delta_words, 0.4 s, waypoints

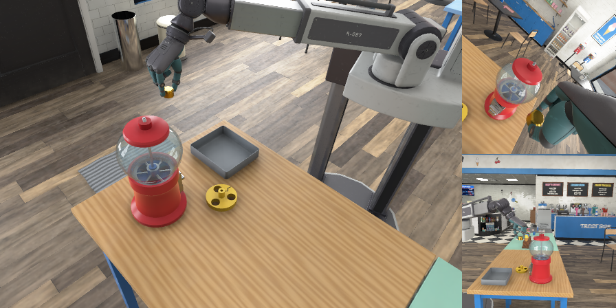R -159 512 800, 0 100 0, -69 0 -72, 7, tips 15 27 122, 15 65 123, 7 33 70, -8 29 64, -17 31 57. Base. Camera 835, 2 68 73, 100 -3 0

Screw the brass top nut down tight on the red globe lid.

R left 9 up 72 near 39 ccw 16 close 7t501515496i502487497m500500500r500500499l500500501 B500500500
